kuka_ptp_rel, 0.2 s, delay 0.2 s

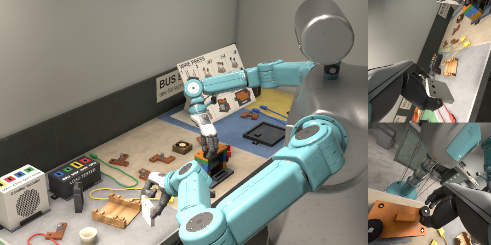R joints 64 50 -74 77 110 -90 -108, 407 -289 131, 0 2 -100, -65 76 1, 31, tips 15 24 124, 24 70 125, 6 70 126. L joints 63 56 -86 128 13 -53 44, 458 151 192, 43 9 -90, -68 68 -26, 37, tips 16 -11 124, 15 -82 125, 6 -45 63. Torso joints 431. Base. Camera 33 1207 1002, 26 -86 -44, -95 -30 1

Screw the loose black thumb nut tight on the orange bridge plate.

R: PTP_REL {A1 0.22, A2 -0.58, A3 -0.09, A4 -0.64, A5 -0.18, A6 -0.77, A7 -0.43}
R: GRIP(31.2)
L: PTP_REL {A1 -0.01, A2 0.09, A3 0.00, A4 -0.07, A5 0.03, A6 0.17, A7 -0.01}
L: GRIP(22.1)
L: SET_thumb({thumb_x -1.5, thumb_y 0.1, thumb_z 0.0})
